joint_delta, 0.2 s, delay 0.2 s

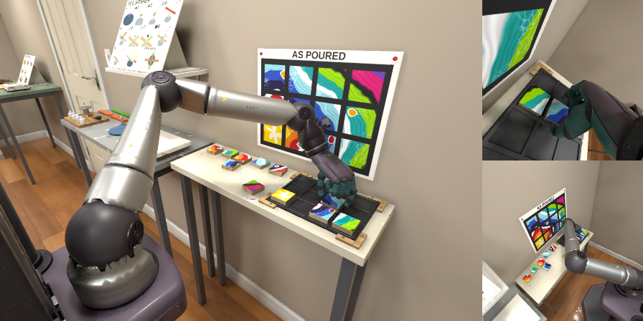R joints -36 60 -76 89 29 53 55, 564 -182 33, 0 0 -100, 2 -100 0, 37, tips 15 11 124, 15 83 125, 7 44 74, -10 41 64, -22 39 59. Torso joints 564. Base. Camera -20 -402 437, 64 62 -45, 69 -73 -2

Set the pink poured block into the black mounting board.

R442482464512478546531499t500500500i500501500m500500500r500499502l501500501 B500500500
